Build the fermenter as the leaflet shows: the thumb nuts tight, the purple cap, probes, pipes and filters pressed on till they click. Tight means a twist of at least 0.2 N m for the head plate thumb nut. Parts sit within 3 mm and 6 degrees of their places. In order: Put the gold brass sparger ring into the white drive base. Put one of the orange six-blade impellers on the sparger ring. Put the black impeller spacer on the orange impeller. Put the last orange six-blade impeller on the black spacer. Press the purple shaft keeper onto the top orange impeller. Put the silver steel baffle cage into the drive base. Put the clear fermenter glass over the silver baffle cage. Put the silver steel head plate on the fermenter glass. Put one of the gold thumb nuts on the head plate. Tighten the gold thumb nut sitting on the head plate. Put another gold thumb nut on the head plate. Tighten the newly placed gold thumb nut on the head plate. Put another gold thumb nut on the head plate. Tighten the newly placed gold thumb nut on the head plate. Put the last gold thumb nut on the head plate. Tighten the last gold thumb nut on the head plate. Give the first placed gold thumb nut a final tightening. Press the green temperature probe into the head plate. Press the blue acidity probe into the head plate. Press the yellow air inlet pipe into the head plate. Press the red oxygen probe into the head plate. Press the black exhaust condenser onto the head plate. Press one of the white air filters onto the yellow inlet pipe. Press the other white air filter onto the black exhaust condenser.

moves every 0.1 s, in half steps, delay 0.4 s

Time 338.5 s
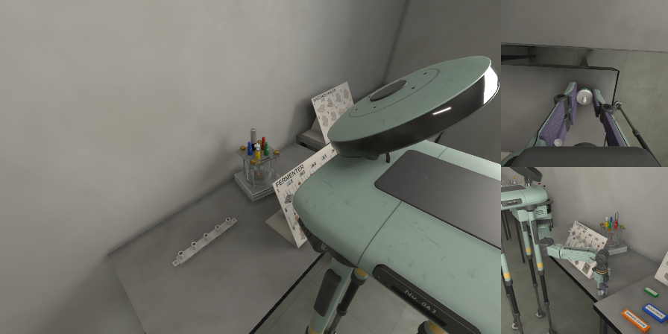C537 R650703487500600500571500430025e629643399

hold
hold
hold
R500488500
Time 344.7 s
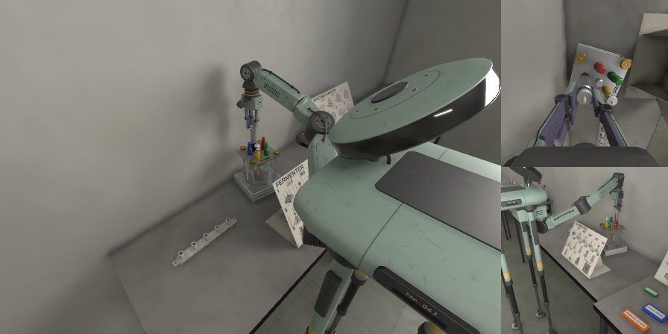C537 R495623501499600501571501429024e555598444

hold
hold
hold
R500498500
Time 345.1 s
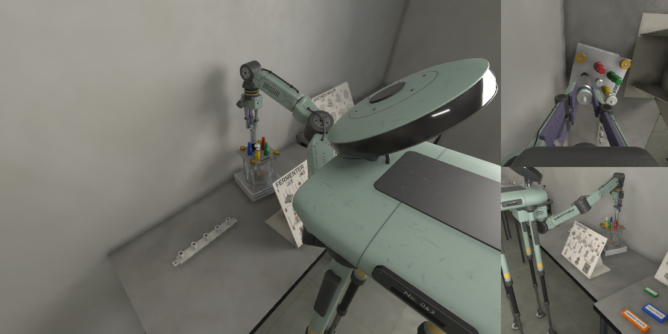C537 R495623501500600500571500429024e555598444

R500474500
R501448497500500500516
R498446487502500499500
R496462472503500501500
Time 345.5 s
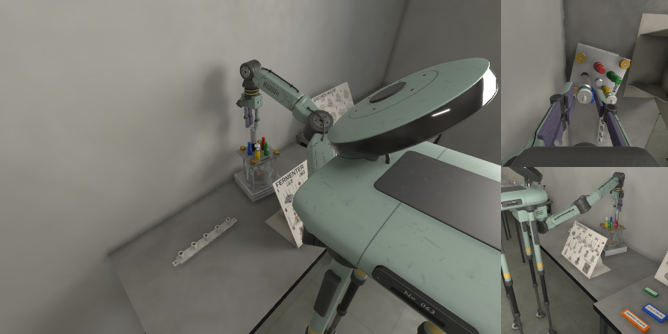C537 R495622501500600500571500429034e555597444

R491480446
R488492424e547484484
R487502415499500498500e547486484
R489510414496500498500e540492488
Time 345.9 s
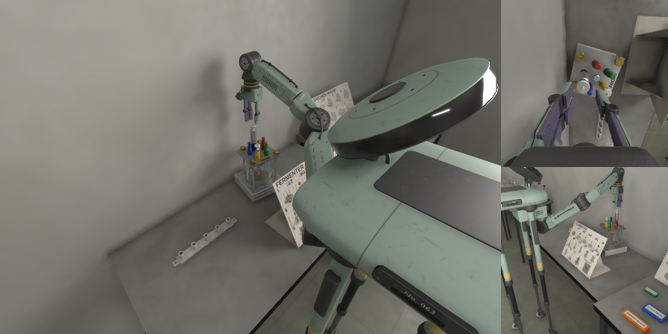C537 R495613499500600501571501429042e551594442

R487516411e538496489
R487516411e536496489
R488514424e527496490
R491510443e517498493
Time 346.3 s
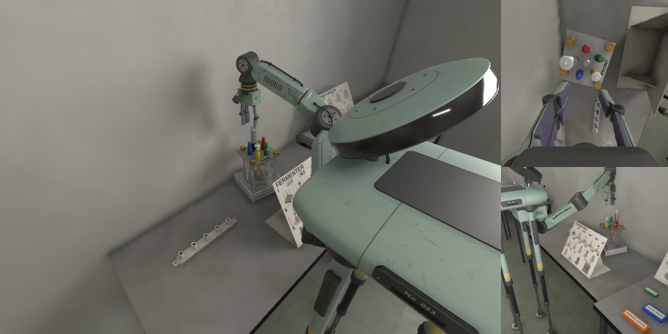C537 R492611484500600502571501429050e559591439

R496506469e509500496
Re502500499
hold
hold
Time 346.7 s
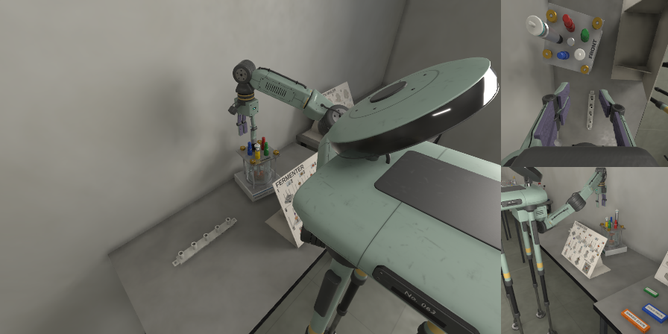C537 R490614467500600501571501429050e566590436

hold
hold
hold
hold
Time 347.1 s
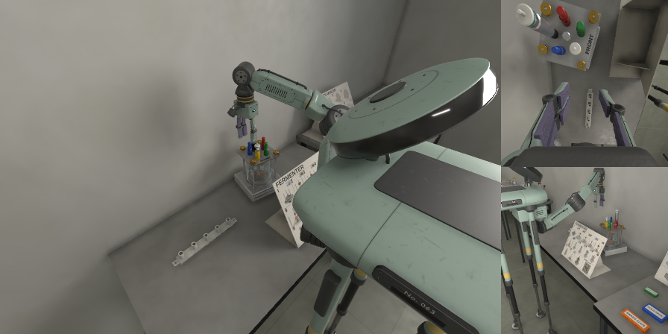C537 R490615464500600500571500429050e568589436

hold
hold
hold
hold
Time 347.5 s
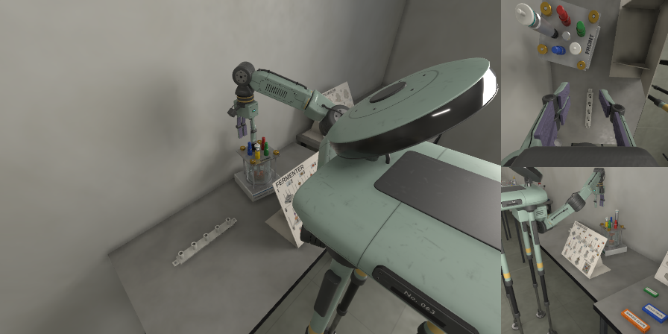C537 R490615464500600500571500429050e567589436

hold
hold
hold
hold
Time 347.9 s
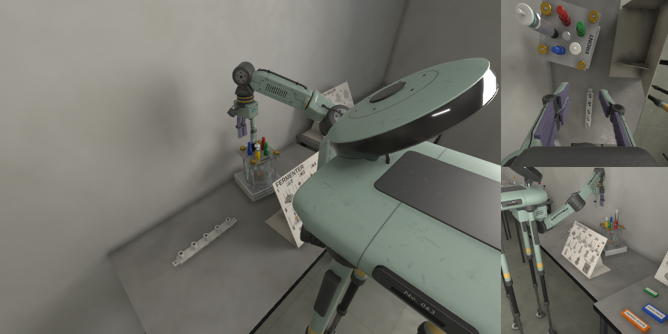C537 R490615464500600500571500429050e567589436

done
